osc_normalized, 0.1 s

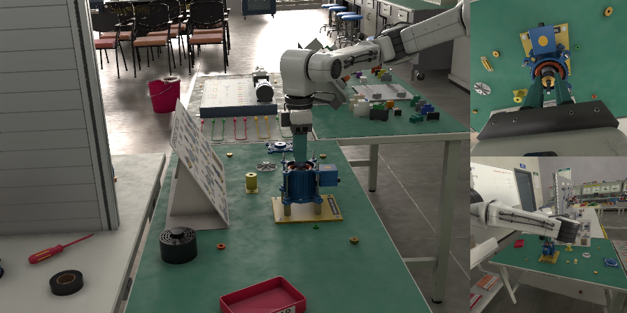R 753 -133 890, 0 1 -100, 1 100 1, 25. Base. Camera 917 1109 1369, 0 -93 -36, -100 2 -5

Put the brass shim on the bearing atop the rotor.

[0.000, -0.001, -0.003, 0.000, 0.000, 0.000, 1.00, 0.000, 0.000, 0.000]
